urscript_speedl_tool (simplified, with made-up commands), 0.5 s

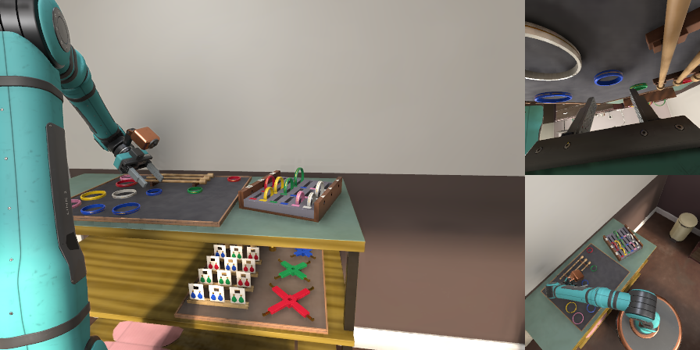R -374 261 913, 70 62 -37, 46 0 89, 60. Camera 314, -1 27 96, 100 3 0

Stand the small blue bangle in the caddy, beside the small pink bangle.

speedl(in_tool([0.036, 0.002, 0.030, 0.00, 0.00, 0.00]), a=5)
rq_move(116)
